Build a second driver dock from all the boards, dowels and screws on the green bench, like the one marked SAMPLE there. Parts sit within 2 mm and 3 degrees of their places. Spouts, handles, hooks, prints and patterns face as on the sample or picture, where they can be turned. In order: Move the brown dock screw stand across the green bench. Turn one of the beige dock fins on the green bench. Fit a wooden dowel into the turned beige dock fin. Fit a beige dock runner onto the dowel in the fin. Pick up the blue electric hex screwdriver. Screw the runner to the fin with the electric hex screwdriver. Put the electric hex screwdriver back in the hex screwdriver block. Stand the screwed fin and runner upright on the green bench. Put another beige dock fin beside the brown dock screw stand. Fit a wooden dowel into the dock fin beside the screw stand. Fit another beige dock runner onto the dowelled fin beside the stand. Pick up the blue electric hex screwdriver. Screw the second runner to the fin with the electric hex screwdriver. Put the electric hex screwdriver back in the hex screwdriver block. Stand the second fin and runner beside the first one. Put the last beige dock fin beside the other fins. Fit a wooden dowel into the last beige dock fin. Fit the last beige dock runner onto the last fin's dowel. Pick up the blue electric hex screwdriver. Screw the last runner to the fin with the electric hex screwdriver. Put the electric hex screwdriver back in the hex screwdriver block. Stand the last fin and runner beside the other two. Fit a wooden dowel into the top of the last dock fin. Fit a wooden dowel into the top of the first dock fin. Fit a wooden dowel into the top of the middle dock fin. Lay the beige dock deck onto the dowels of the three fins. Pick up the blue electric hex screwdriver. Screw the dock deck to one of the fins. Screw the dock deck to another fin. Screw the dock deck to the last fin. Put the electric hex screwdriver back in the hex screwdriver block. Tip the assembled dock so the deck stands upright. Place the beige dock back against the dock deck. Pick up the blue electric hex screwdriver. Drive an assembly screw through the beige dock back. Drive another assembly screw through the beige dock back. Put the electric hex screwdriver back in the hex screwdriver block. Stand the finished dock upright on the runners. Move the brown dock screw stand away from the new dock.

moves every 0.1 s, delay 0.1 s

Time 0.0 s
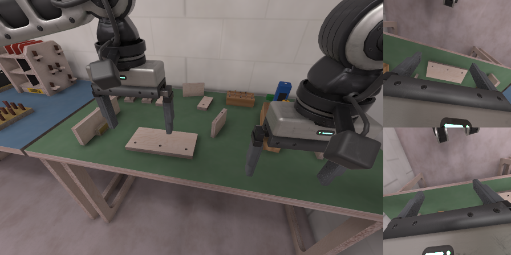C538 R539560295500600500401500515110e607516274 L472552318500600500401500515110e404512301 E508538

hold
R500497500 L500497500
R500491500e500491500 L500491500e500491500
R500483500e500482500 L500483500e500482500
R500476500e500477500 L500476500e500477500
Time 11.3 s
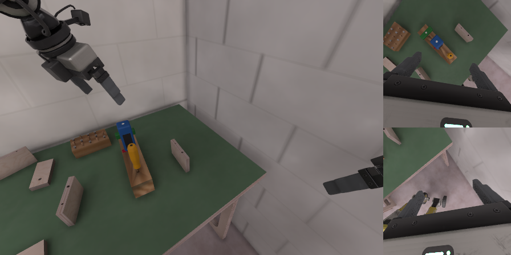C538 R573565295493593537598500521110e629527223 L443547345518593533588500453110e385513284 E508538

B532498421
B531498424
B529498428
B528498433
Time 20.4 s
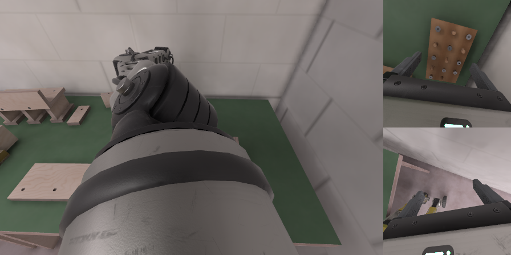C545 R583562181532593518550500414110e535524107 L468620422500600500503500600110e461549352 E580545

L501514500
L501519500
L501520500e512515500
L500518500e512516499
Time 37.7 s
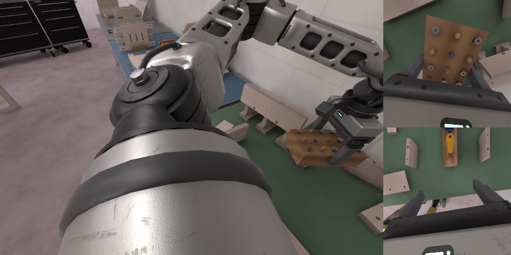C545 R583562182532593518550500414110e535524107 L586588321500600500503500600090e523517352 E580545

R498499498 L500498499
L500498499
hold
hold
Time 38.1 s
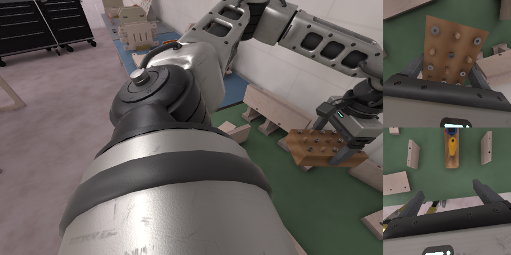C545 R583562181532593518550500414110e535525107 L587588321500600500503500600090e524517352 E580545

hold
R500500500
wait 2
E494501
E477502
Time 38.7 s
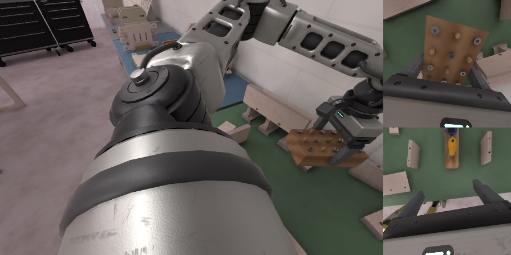C545 R583562182532593519551500414110e535524107 L586588321500600500503500600090e523517352 E580545

E449503
E416505
E386507
E362509
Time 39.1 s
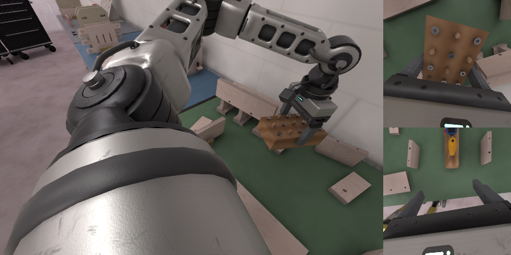C546 R594562209526593527573500432110e570524123 L557587343500600500474500597090e488516355 E563546

E347510
E342510
E347509
E363508
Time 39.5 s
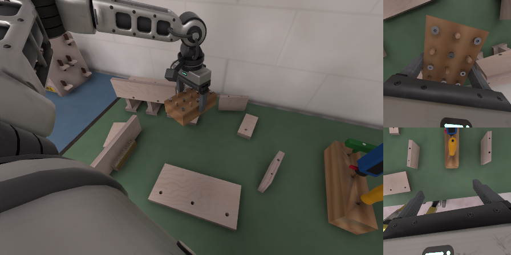C548 R588561272504593537600500491110e621523190 L477587356500600500421500561090e415516323 E526548

E387507
E418505
E452503
hold
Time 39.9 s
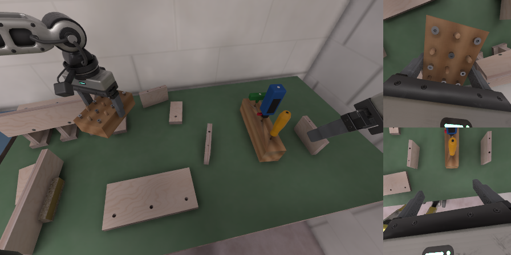C550 R565561305489593536595500531110e628523243 L429586338500600500403500524090e385515283 E502550

hold
hold
hold
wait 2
R510490502499495500500 L502494499500498500500
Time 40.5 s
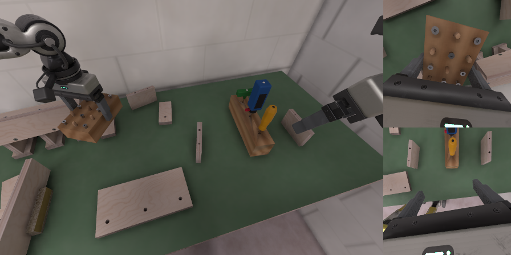C550 R563561307488593535594500534110e627523246 L427586336500600500402500521090e384515280 E500550

R519481504498491499500 L506488498500495500500
R523476504498489499500 L514479496500491500500
R521478504498489499500 L522473494500487500500
R514486503499493500500 L532471491500484500500
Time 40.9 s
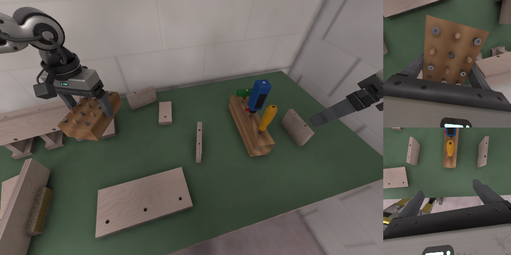C550 R570553309484594531589500546110e628524243 L431580335500600500401500512090e385512280 E500550

L541473488500482500500
L547479487500481500500e520481515
L549485487500480500500e525481518
L551491486500480500500e528484519
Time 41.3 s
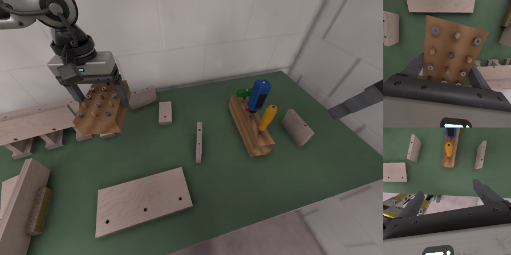C550 R573551309483594530587500549110e628524243 L448571330500600500401500485090e394505287 E500550

L552495485500480499500e531487520
L552499485500481499500e534489520
L551502485500481500500e537490520
L551506486500480500500e541492519
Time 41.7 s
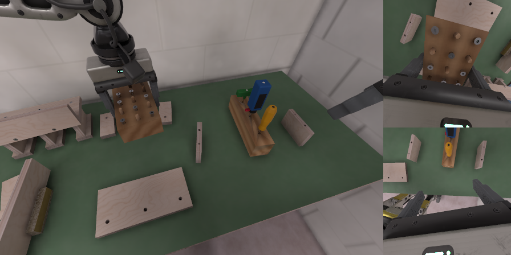C550 R573551309483594530587500549110e628524243 L470570324500600500409500458090e408500295 E500550

L551509486500480499500e543493517
L550512486500480499500
L549515487500480499500
L547520487500480500500
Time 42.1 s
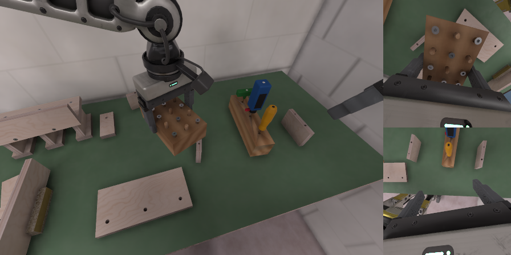C550 R573551309483594530587500549110e628524243 L492575318500600500426500433090e427499302 E500550

L546523488500480500500
L543527488500480500500
L540531489500481499500e545513505
L536536490500481499500
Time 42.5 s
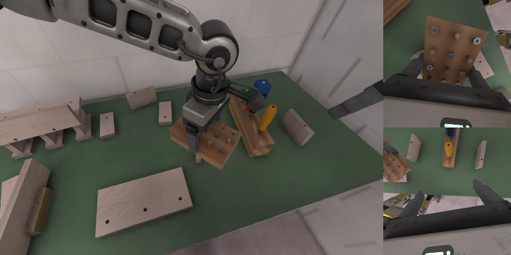C550 R573551309483594530587500549110e628524243 L511586312499600500448499414090e447503306 E500550

L533539491500480500500
L527543493500480500500
L523545494501480499500e528534501
L516547496501481499500e516545503
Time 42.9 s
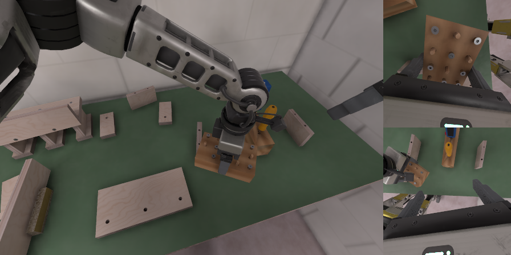C550 R572551309483594530587500549110e628524243 L524604309500600500475500403090e463515306 E500550

L511547497500483500500e508552503
L506543499500486500500e504550500
L503536499500490500500e501544498
L501526500500494500500e500530497
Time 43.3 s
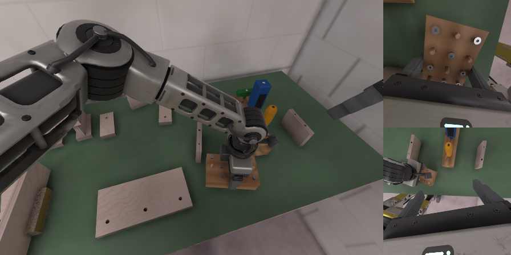C550 R573552309483594530587500549110e628524243 L529624307500600500498500400090e465537306 E500550

L500517500
L500508501
L499505500
hold
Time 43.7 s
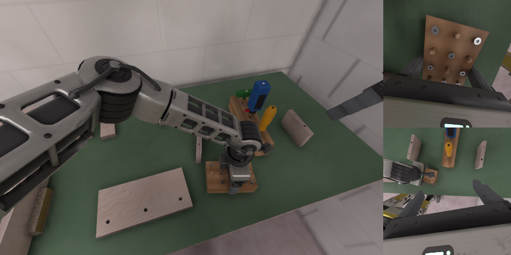C550 R573551309483594530587500549110e628524243 L529629308500600500501500400090e466541306 E500550

hold
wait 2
R501500501
hold
R501500501
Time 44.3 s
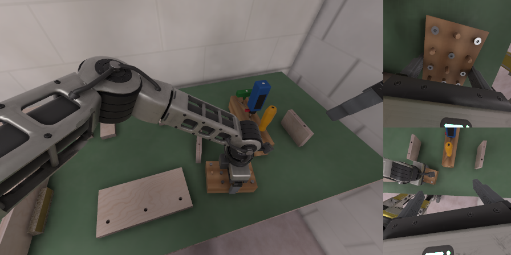C550 R573551310483594530587500549110e628524243 L529629308500600500501500400090e466541306 E500550

hold
hold
L500499500
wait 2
L500499500
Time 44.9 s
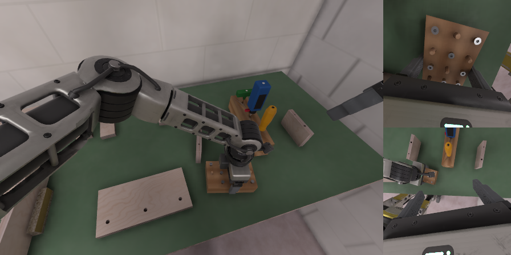C550 R573551309483594530587500549110e628524243 L529629308500600500501500400090e466540306 E500550

hold
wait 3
R500500500500500500460 L500499500500500500520
R500500500500500500460 L500500500
R500500500500500500460
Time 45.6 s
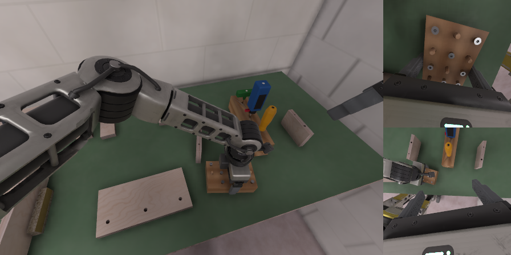C550 R573551310483594530587500549077e628524243 L529629308500600500501500400110e466540306 E500550

R500500500500500500474
hold
hold
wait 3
L499498500
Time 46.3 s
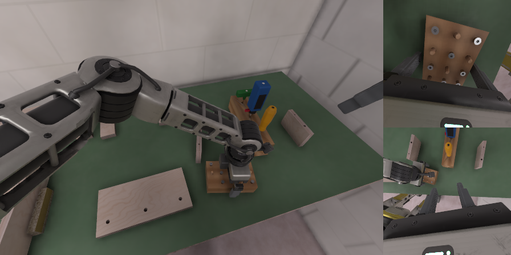C550 R573551310483594530587500549044e628524243 L529629308500600500501500400110e466540306 E500550

L499495499
R497503501 L498484500500499500500
R493506503499501500500 L497472501500498499500
R486513506498503499500 L491463503501494498500
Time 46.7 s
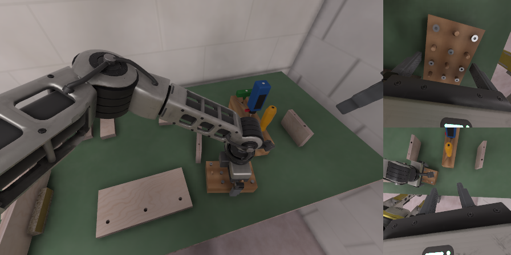C550 R571553310483594530587500549044e628523244 L528623308501600500502500400110e463536307 E500550

R477520510496506499500 L482459505502489497500
R469528514495508499500 L470462509503485496500
R464532516495509499500 L460469512503483495500
R461535517495509499500 L453477514503482494500
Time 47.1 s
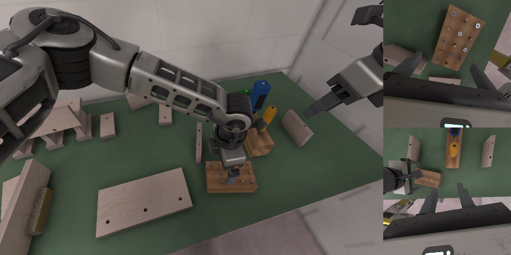C550 R559564315488596525592502539044e624519259 L517607311506600505522504403110e447524310 E500550

R460535517494509499500 L449482515503481494500
R460535517494510499500e469494552 L447487515503481495500
R461535517495510499500 L446489515503482495500
R461535517495509499500 L446491515503482494500e444492481
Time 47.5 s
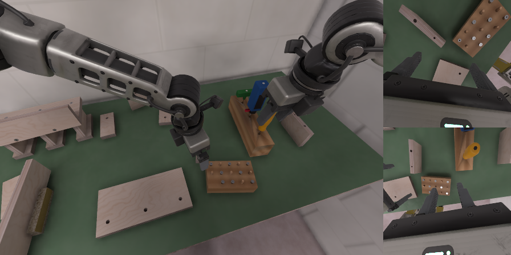C550 R543579323493598518597503526044e611517281 L495600317512598513549505413110e422518306 E500550

R460535517494509499500 L446492515503481494500e445494476
R460534517495510498500 L446494516503481495500e447498472
R461535517495510499500 L445495516503482495500e448501467
R461534517495509499500 L445496516503482495500e452503464
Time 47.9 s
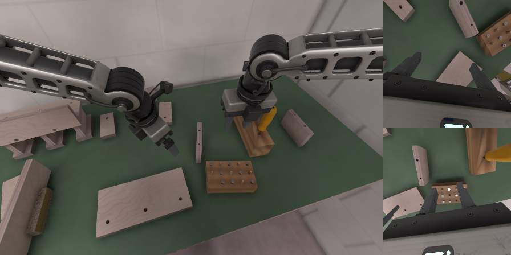C550 R526594330497599510599502512044e593522298 L472597324517596521571503429110e399516294 E500550

R461534517494509499500 L445497516503482495500e457505462
R463532516495509499500 L454498513503484495500e468506467
R467529514496508499500 L466499510502488497500
R475522511497506500500 L481499506501494499500
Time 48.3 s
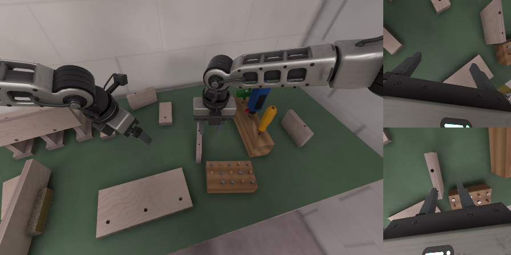C550 R510608336500600502600500499044e573531307 L452597329518594529585500447110e384519281 E500550

R484514508498504500500
R492507504499502500500 L499500500500499500500
hold
hold
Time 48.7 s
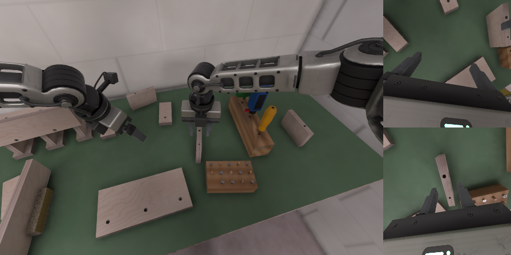C550 R505612338500600500600500495044e567535308 L450596330517594529586500449110e383519279 E500550

R500500501
R500503501
R500508500
R501515500
R501519500
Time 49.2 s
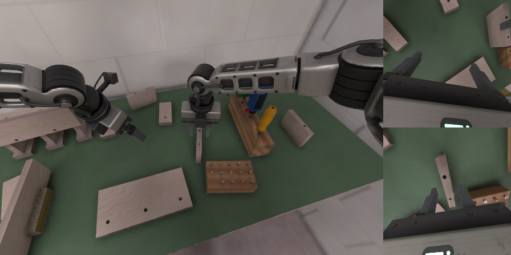C550 R505614338500600500600500495044e566536308 L450597330517594529586500449110e383519279 E500550

R500520500
R499518500
R500513500
R500508500
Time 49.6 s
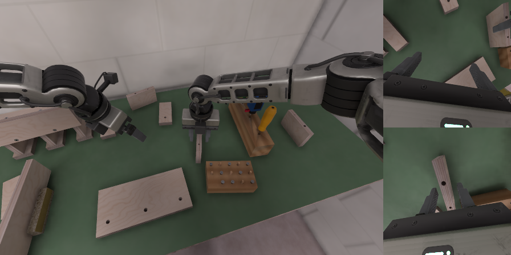C550 R505622338500600500600500495044e565541307 L450597330517594529586500449110e383519279 E500550

hold
hold
hold
hold
R500500500500500500460
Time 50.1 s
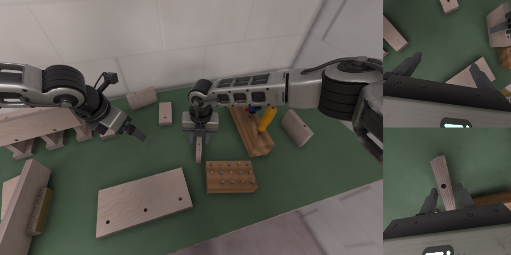C550 R505623338500600500600500495044e565541307 L450597330517594529586500449110e383519279 E500550

R500500500500500500460
R500500500500500500468
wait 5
R500499500
R500496500
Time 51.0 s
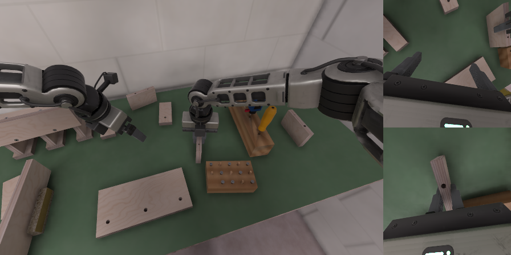C550 R505623338500600500600500495017e565541307 L450597330517594529586500449110e383519279 E500550

R500492501
R500486501500498500500
R500482500500495500500
R500480500500491500500
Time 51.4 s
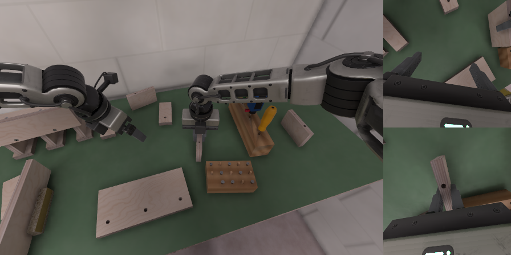C550 R505618339500600500600500498017e566538308 L450597330517594529586500449110e383519279 E500550

R501481499500487500500
R501484500500484500500
R502488499500482500500
R503489499500481500500
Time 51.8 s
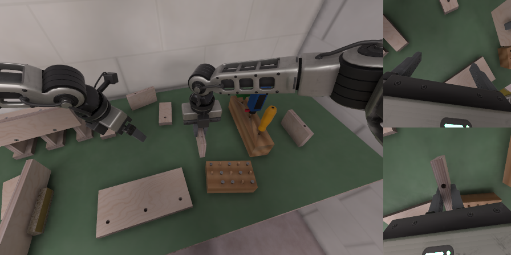C550 R506612338500600500598500521017e568535308 L450597330517594529586500449110e383519279 E500550

R504489498500480500500
R505491498500480500500
R506493498500480500500
R507496497500481500500
